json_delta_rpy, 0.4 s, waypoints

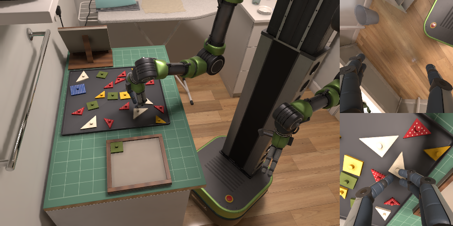R 458 -323 65, 1 0 -100, -6 100 0, 10, tips 0 -14 146, 12 13 147, -12 13 147. L 212 240 21, 36 24 -90, -89 -20 -41, 126, tips 0 75 145, 12 -74 147, -12 -74 147. Base. Camera 895 369 870, -47 -50 -73, -76 64 5

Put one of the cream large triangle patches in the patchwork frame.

{"right": {"position": {"x": -61.4, "y": -38.5, "z": -23.9}, "rotation": {"roll": -0.3, "pitch": 0.4, "yaw": -8.5}, "thumb": {"thumb_x": 0.0, "thumb_y": -0.1, "thumb_z": 0.0}, "index": {"index_x": 0.0, "index_y": -0.1, "index_z": -0.1}, "middle": {"middle_x": 0.0, "middle_y": 0.0, "middle_z": -0.1}}, "left": {"position": {"x": -0.3, "y": 0.0, "z": 0.1}, "rotation": {"roll": 0.1, "pitch": 0.1, "yaw": 0.0}}, "base": {"forward": 0.2, "left": 0.0, "turn_left": 0.0}}
